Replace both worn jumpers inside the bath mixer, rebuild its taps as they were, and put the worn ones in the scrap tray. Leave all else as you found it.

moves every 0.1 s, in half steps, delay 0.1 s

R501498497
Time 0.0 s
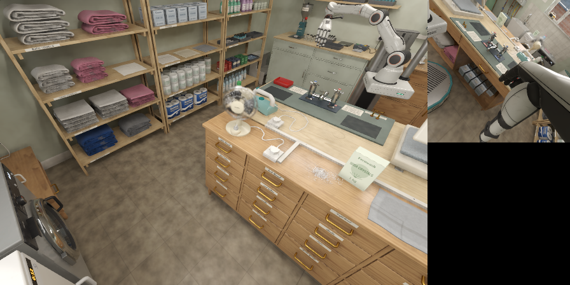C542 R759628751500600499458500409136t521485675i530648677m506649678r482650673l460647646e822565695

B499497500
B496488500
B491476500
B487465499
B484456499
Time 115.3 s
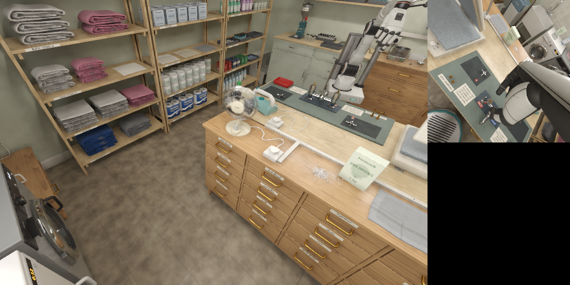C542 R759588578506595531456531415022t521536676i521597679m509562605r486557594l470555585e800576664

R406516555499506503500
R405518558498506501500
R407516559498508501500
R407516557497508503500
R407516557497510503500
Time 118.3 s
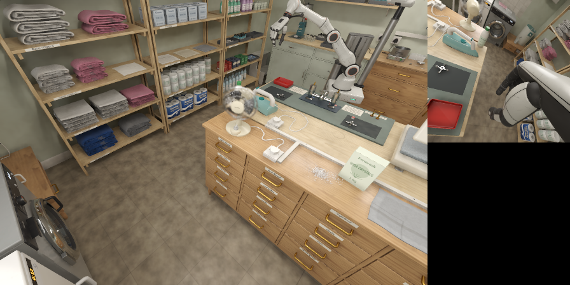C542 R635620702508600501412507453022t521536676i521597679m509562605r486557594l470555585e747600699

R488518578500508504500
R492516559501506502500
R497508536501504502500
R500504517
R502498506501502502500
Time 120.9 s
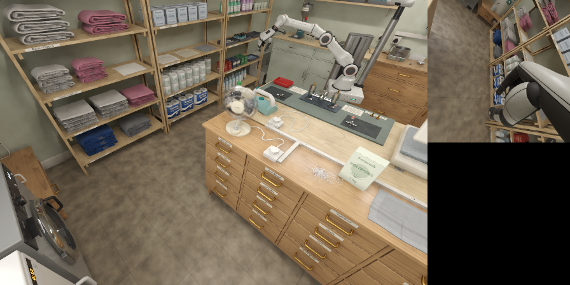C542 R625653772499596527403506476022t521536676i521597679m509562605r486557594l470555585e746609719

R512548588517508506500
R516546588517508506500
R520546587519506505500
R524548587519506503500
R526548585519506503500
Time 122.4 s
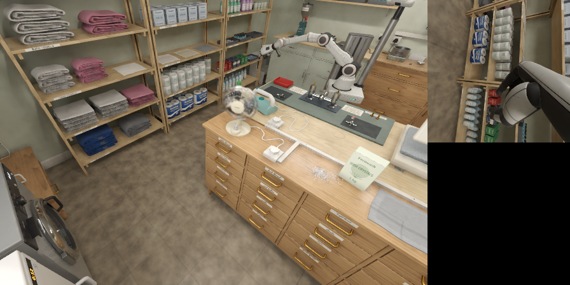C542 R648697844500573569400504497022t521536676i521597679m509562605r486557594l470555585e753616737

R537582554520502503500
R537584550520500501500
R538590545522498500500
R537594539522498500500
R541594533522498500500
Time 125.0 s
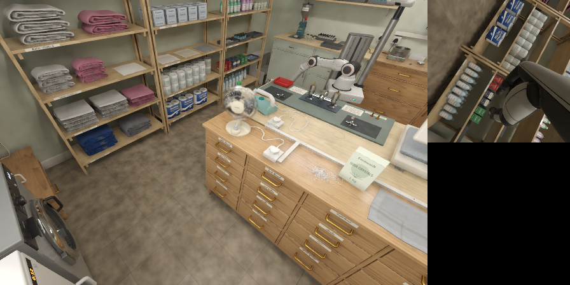C542 R689780860491519598401507490022t521536676i521597679m509562605r486557594l470555585e758672757

hold
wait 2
R501502497
R501510497e500512500
R501516497
R502522499e500524500
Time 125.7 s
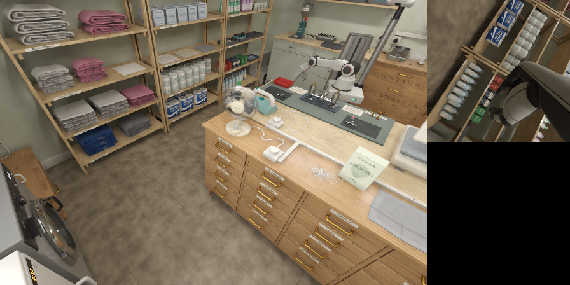C542 R690781860491519598401507490022t521536676i521597679m509562605r486557594l470555585e758673757

R500526500e500532500
R501538497e500538500
R499538498e500544500
R501548497e500550500
R502548499e500554500
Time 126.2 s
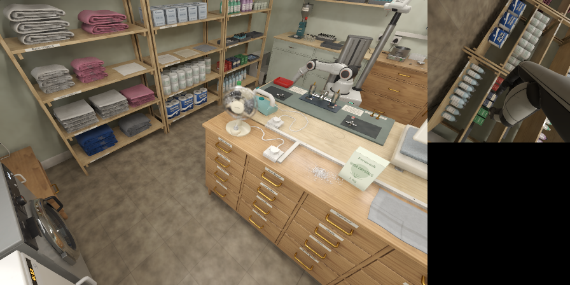C542 R690791859491519598401507490022t521536676i521597679m509562605r486557594l470555585e758682757

R502548499e500552500
R500544500e500548500
R499540498e500544500
R501538497e500542500
R501536497e500538500
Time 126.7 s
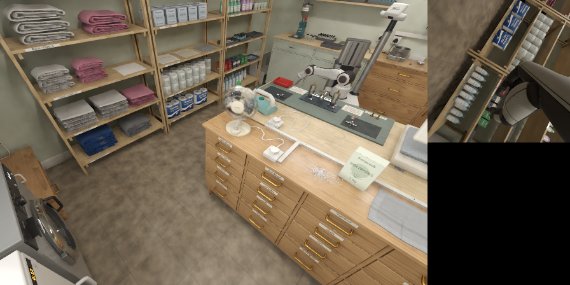C542 R690804860491518598401507490022t521536676i521597679m509562605r486557594l470555585e758696757

R502538499e500542500
R499538498e500540500
R499540498e500542500
R501542497e500544500
R502542499e500546500
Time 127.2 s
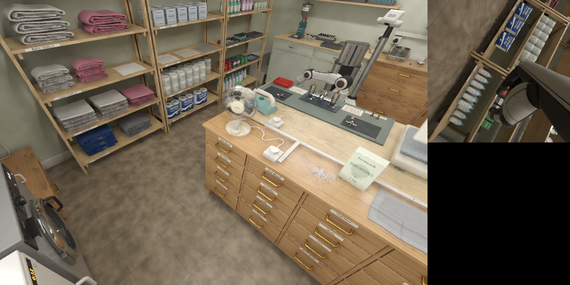C542 R690815859491519598401507490022t521536676i521597679m509562605r486557594l470555585e758707757

R500540500e500542500
R500540500e500544500
R501542497e500546500
R502538499e500540500
R500536500e500540500
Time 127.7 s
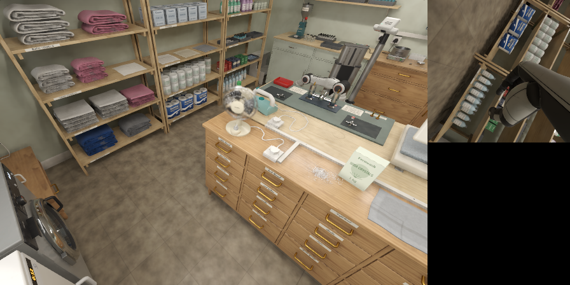C542 R690828859491519598401507490022t521536676i521597679m509562605r486557594l470555585e758719757

R500542500e500544500
R499542498e499546498
R499534498e500538500
R501536497e500538500
R502540499e500542500
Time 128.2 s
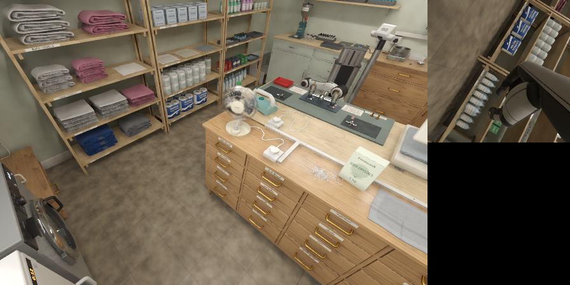C542 R690839859491518598401507490022t521536676i521597679m509562605r486557594l470555585e758730757

R502540499e500544500
R500534500e500538500
R500538500e500542500
R500542500e500546500
R499542498e500544500
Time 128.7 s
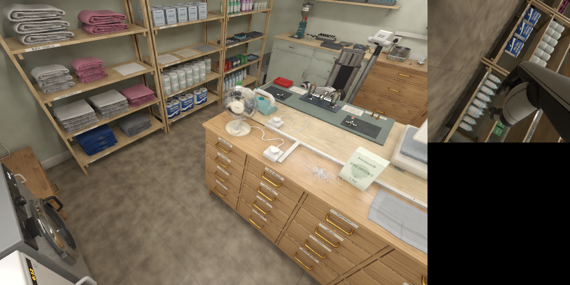C542 R690850859491519598401507490022t521536676i521597679m509562605r486557594l470555585e758742757

R501542497e500544500
R502540499e500544500
R500536500e500540500
R500538500e500542500
R499538498e500540500
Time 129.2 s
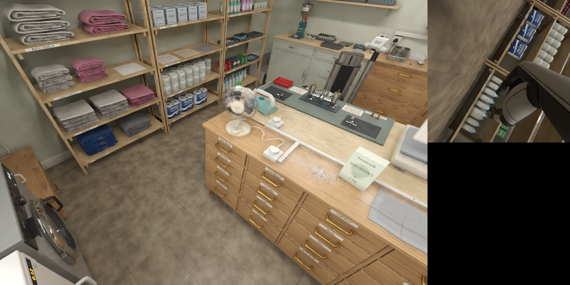C542 R690862859491518598401506490022t521536676i521597679m509562605r486557594l470555585e758754757

R500534500e500536500
R500526500e498528501
R500518500
R500512500e500516500
R500508500
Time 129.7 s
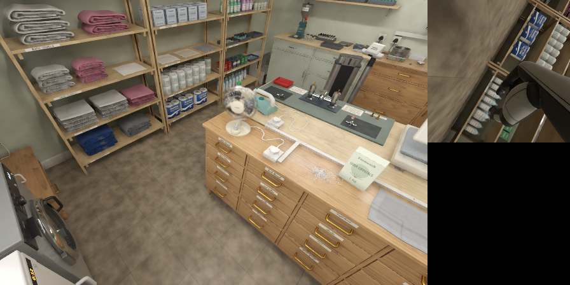C542 R690871859491518598401507490022t521536676i521597679m509562605r486557594l470555585e758763757

hold
hold
hold
R496498495500498500500
R490494491500494500500
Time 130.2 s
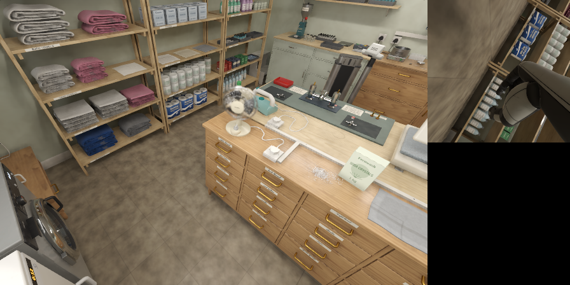C542 R690872859491519598401507489022t521536676i521597679m509562605r486557594l470555585e758764757

R475492480503486501500
R461490468503478503500
R452490455503472503500
R449490447504466500500
R450492440504464500500
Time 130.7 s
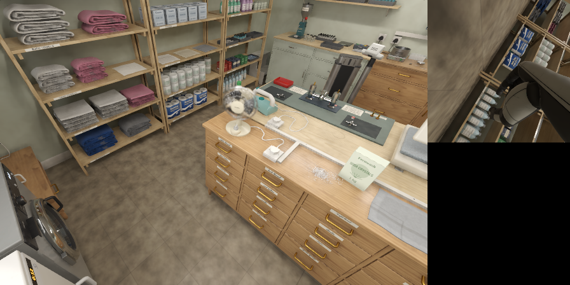C542 R679870851473516595404506471022t521536676i521597679m509562605r486557594l470555585e758763757

R453494437503464501500
R455496432501462502500
R461496430501462502500
R467498429500464500500
R472498425500462500500
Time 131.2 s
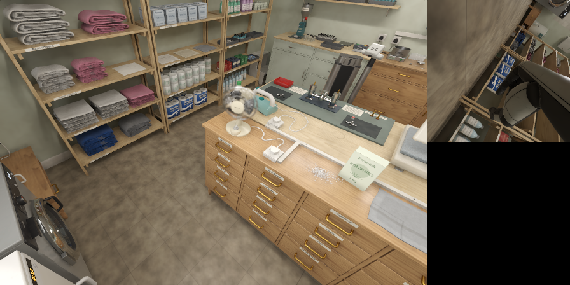C542 R665869832443514581419506442022t521536676i521597679m509562605r486557594l470555585e758763757

R477498423502462499500
R482500423502464499500
R485502420500462500500
R491502419499462498500
R498502421499462498500
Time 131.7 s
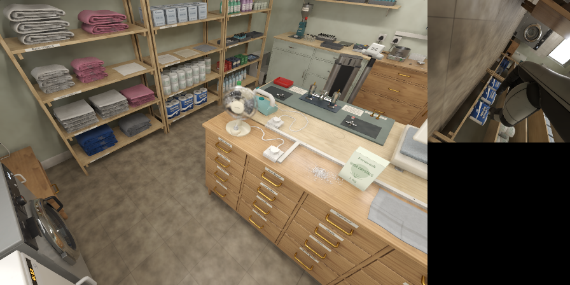C542 R659870809419515557443507418022t521536676i522597679m509562605r486557594l470555585e758763757

R505500421500462500500
R510502418500464500500
R515502419499464498500
R518502422499462498500
R524502426499462498500
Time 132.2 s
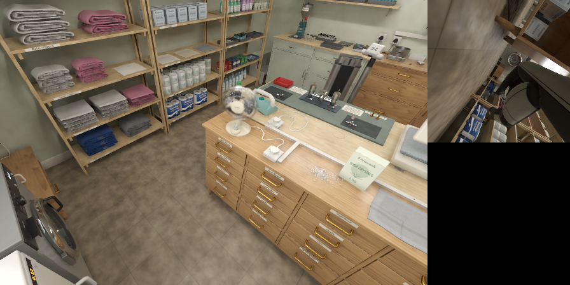C542 R660871786405516528473507404022t521536676i521597679m509562605r486557594l470555585e758763757

R531504427499464498500
R534504430498466496500
R532502442498468496500
R529502454499474498500
R520502470499484498500
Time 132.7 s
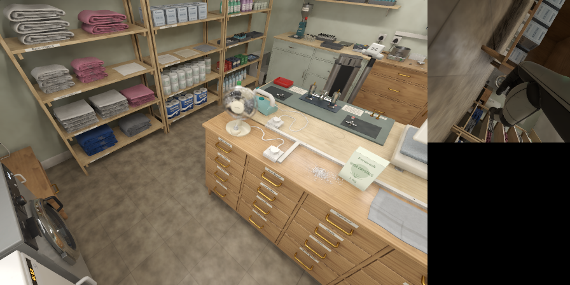C542 R668872766402519498504507400022t521536676i521597679m509562605r486557594l470555585e758763757

R510500483497490499500
hold
hold
hold
hold
hold
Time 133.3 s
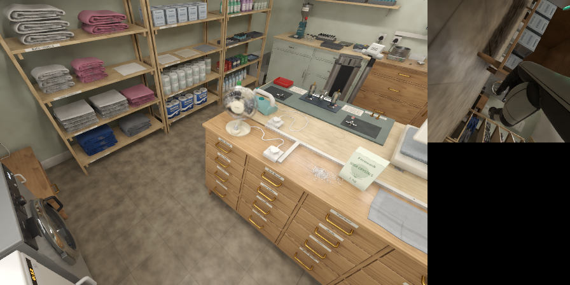C542 R670872763402519491510505401022t521536676i521597679m509562605r486557594l470555585e758764757

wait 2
B499498500
B497494500
B494487500
B491481500
B488474500
B485468500
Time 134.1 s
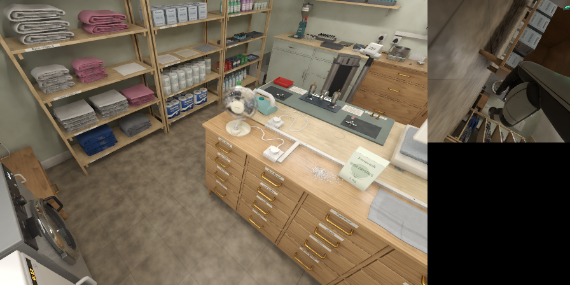C542 R666872767402519491510505401022t521536676i521597679m509562605r486557594l470555585e754764762

B483462500
R500500500 B480456500
B478452501
R500498500 B476447501
B475445500
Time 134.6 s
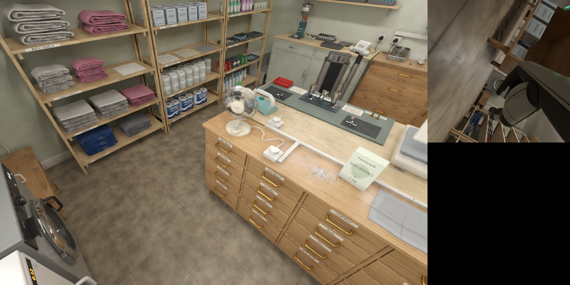C542 R651872785402519491510505401022t521536676i521597679m509562605r486557594l470555585e739764780

B473441500
B472439500
B471437500
B471437500
B470435501
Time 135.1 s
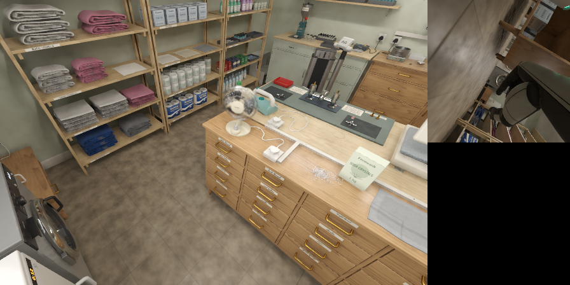C542 R627872812402519491510505401022t521536676i521597679m509562605r486557594l470555585e715764807

B470435501
B471436500
B472439500
B473441500
B474444500
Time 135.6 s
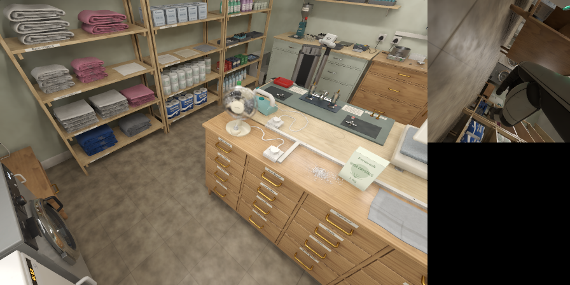C542 R602872841402519491510505401022t521536676i522597679m509562605r486557594l470555585e690764836

B476447500
B478451501
B481458501
B482463500
B485469500
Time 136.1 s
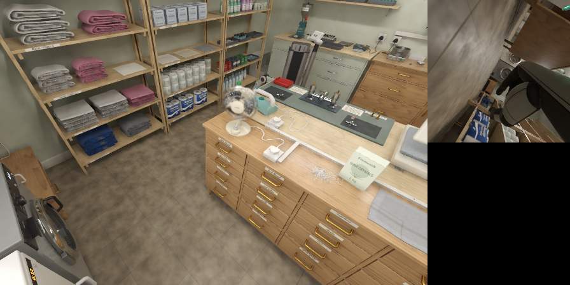C542 R582872864402519491511505401022t521536676i522597679m509562605r486557594l470555585e670764859

B488474500
B491481500
B494487500
B497494500
hold
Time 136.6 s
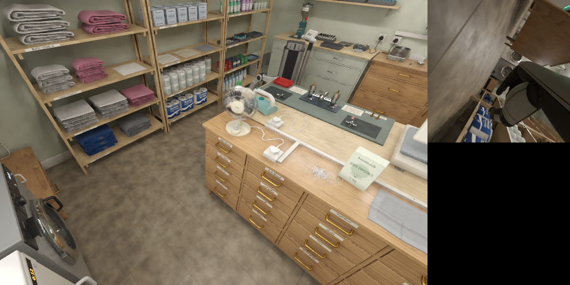C542 R573872875402519490511505401022t521536676i521597679m509562605r486557594l470555585e661764870

hold
Rt505486501i502503500m499497499r499498501l501500502
Rt504484501i501507501m499501504r499500504l501501503
Rt503482501i501507501m499501504l499500503
Rt503482500i502507501m499501504r499500504l499500503
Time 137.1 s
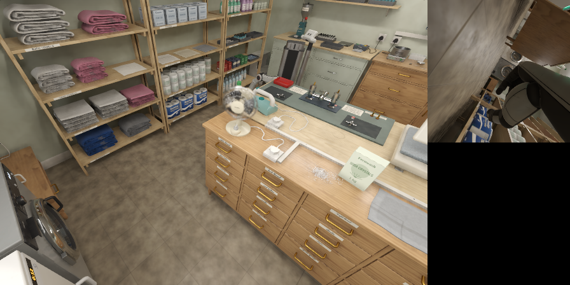C542 R573872876402519491510505401033t525526677i523600679m508560606r485556595l470555586e661764871

Rt503482500i502507501m499501504r499501504l500500503
Rt503482499i502507501m499501504r499501504l500500503
Rt503485499i503507501m500501504r499501504l500500503
Rt503486498i503507500m500501504r499501504l500500503
Rt503489498i503507500m500502504r499501504l500501503
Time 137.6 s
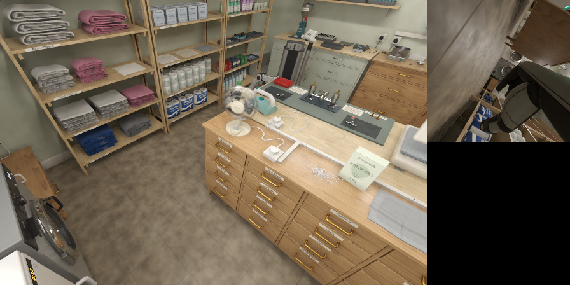C542 R573872876402519491510505401066t529500677i526612681m507563613r484557602l469555591e661764871

Rt503489498i503507500m500502504r500501504l500501503
Rt503491498i503507500m500502504r500501504l500501503
Rt503492499i502507500m500502504r500501504l500501503
R499498498t503492498i501507500m500502504r500501504l500501503
R496498495499500498500t502491497i500507499m500502504r500502504l499501503
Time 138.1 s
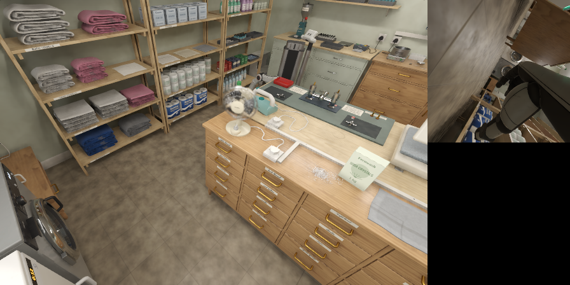C542 R573872876402519491510505401090t534483674i531623681m507565619r484559608l468557596e661764871

R489500489497500497500t504489496i500507499m500502504r500502504l499501503
R477502475494502496500t503491496i500507499m500502504r500502504l499501503
R462504459491504493500t502491496i500507499m500502504r500502504l500501503
R449506443487504488500t503491496i500507499m500503504r500502504l500501503
R442508431484504483500t501492496i501507499m500503504r500502504l500501503
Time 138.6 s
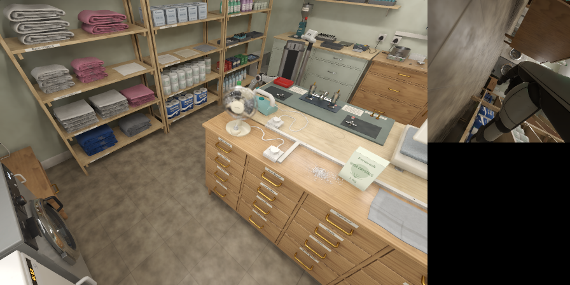C542 R567873870403522491509500400111t538469669i531634679m507568625r484562614l467558601e657764868

R442510422482506483500t501493496i501507498m500503504r500502504l500502503
R443510417482506483500t504494496i501507498m500503504r500502504l500502503
R445512412482506482500t502495497i500507498m500503504r500502504l500502503
R449512411482506482500t501496498i500507498m500503504r500503504l500502503
R454512408482504482500t501496498i500507498m500503504r500503504l500502503
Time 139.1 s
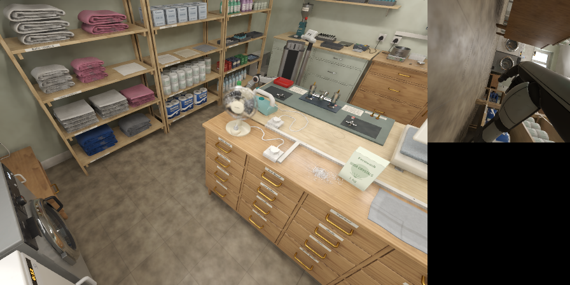C542 R551877850408537491502483402127t543460664i532645677m507573632r484565621l467561606e645763856

R460512406482504482500t505497498i501507498m500503504r500503504l500502503
R464514405481506480500t505496497i500507497m500503504r500503504l500502503
R468514405481506480500t505495496i500507497m500504504r500503504l500502503
R472514404482506482500t505495496i500507497m500504504r500503504l500502503
R477514401482506482500t506498498i500507497m500504504r500503504l500502503
